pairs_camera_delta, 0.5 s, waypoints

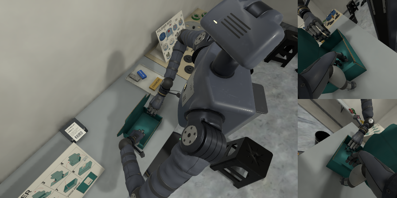R 51 88 1115, -12 58 80, -54 64 -55, 53, tips 15 13 124, 21 81 125, 4 81 125, -13 80 121, -28 95 107. L -71 282 1070, -9 50 86, -57 68 -45, 77, tips 15 -3 124, 21 -90 124, 4 -101 124, -13 -88 121, -28 -90 109. Base. Camera 1077, 6 -52 -85

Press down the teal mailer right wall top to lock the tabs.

R: position x=+9 y=-11 z=+16 rotation rx=-3.3 ry=+0.7 rz=-0.6 grip=-1 thumb thumb_x=+0 thumb_y=+0 thumb_z=+0 index index_x=+0 index_y=+0 index_z=+0 middle middle_x=+0 middle_y=+0 middle_z=+0 little little_x=+0 little_y=-11 little_z=+2 | L: position x=-2 y=+15 z=+12 rotation rx=-3.1 ry=-2.0 rz=+0.7 grip=-3 thumb thumb_x=+0 thumb_y=-1 thumb_z=+0 index index_x=+0 index_y=+1 index_z=+1 middle middle_x=+0 middle_y=+3 middle_z=+1 ring ring_x=+0 ring_y=+0 ring_z=+0 little little_x=+0 little_y=+0 little_z=+0 | base forward=+0 left=+0 turn_left=+0.0
